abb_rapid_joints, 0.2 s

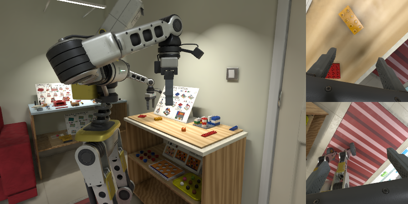R joints 103 75 -79 117 -76 109 -136, 349 -331 350, 0 0 -100, 0 -100 0, 110. L joints 85 119 -107 105 87 -68 -35, 179 573 123, 0 0 -100, -38 -93 0, 78. Torso joints 481. Base. Camera 358 -893 442, -11 98 -18, 99 11 -2
T_ROB_R: MoveAbsJ [102.9,75.3,-79.0,116.7,-76.0,109.2,-135.9], vmax, fine, tool0;
T_ROB_R: g_MoveTo 110.0;
T_ROB_L: MoveAbsJ [84.6,118.6,-107.2,105.1,86.7,-68.2,-35.4], vmax, fine, tool0;
T_ROB_L: g_MoveTo 77.6;
Set_torso [480.8];
Set_base [0.0,0.0,0.0];

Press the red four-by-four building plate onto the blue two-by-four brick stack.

T_ROB_R: MoveAbsJ [102.8,75.3,-79.1,116.7,-76.1,109.1,-135.9], vmax, fine, tool0;
T_ROB_L: MoveAbsJ [86.7,121.6,-109.5,97.3,88.9,-67.7,-42.5], vmax, fine, tool0;
Set_torso [481.8];
Set_base [0.3,0.0,0.0];
